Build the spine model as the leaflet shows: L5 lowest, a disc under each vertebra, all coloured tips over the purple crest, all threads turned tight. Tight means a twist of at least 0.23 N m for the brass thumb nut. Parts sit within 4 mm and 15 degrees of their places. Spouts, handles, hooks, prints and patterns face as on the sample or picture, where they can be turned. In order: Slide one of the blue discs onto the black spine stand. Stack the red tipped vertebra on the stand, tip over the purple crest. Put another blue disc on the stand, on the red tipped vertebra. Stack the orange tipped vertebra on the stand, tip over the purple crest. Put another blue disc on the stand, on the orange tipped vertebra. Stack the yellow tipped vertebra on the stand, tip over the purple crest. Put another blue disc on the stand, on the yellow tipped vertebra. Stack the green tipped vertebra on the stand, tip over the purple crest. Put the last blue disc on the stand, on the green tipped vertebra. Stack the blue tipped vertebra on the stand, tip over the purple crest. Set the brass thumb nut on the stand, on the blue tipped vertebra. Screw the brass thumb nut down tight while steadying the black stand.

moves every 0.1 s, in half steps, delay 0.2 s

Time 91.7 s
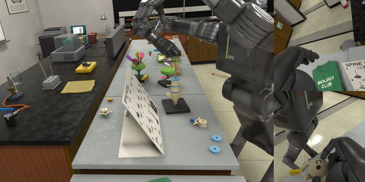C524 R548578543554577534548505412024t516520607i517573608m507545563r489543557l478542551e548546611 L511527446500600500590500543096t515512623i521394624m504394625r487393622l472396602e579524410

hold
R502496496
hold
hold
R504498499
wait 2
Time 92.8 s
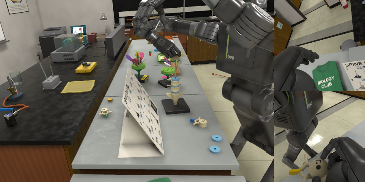C524 R547579543554577534548505412024t517520607i517573608m507545563r489543557l478542551e548546611 L511527446500600500590500543096t515512623i521394624m504394625r487393622l472396602e579524410

R504514499
R503510497t502510497i501491496m500500499r500500499
hold
R504500499
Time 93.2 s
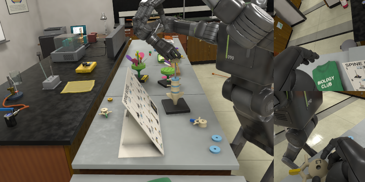C524 R547582543554577534548505412024t517520607i517573608m507545563r489543556l478542551e548546611 L511527446500600500590500543096t515512623i521394624m504394625r487393622l472396602e579524410

hold
hold
hold
R504514499
R506534497
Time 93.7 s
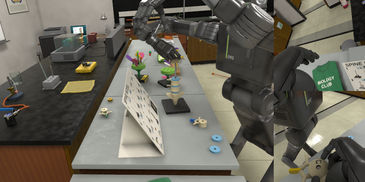C524 R547582543554577534548505412024t518520607i517573608m507545563r490543556l478542551e548546611 L511527446500600500590500543096t515512623i521394624m504394625r487393622l472396602e579524410

R506558497
R504572499
R507580499t499510497e493508493
R506576497
